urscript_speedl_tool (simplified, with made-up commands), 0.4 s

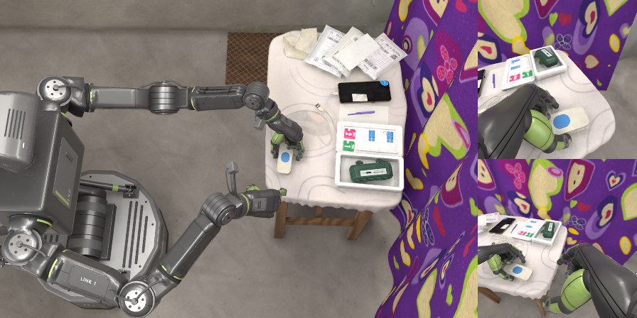R 29 1475 515, 8 83 54, 99 -1 -14, 45, tips 15 6 124, 15 87 125, 6 44 74, -10 41 66, -21 39 60. L 92 1591 662, -6 88 -47, -99 0 12, 34, tips 15 -13 124, 15 -80 126, 6 -43 74, -10 -40 66, -21 -39 59. Camera 1610, -3 92 38, 100 3 0

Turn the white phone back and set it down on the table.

right: speedl(in_tool([0.000, 0.000, 0.000, 0.00, 0.00, 0.00]), a=5)
right: rq_move(136)
right: set_thumb([0.000, 0.000, 0.000])
right: set_index([0.000, 0.000, 0.000])
right: set_middle([0.000, 0.000, 0.000])
right: set_ring([0.000, 0.000, 0.000])
right: set_little([0.000, 0.000, 0.000])
left: speedl(in_tool([-0.001, 0.011, 0.000, 0.00, 0.00, 0.00]), a=5)
left: rq_move(190)
left: set_thumb([0.000, -0.015, 0.000])
left: set_index([0.000, 0.025, 0.000])
left: set_middle([0.000, 0.000, 0.000])
left: set_ring([0.000, 0.000, 0.000])
left: set_little([0.000, 0.000, 0.000])
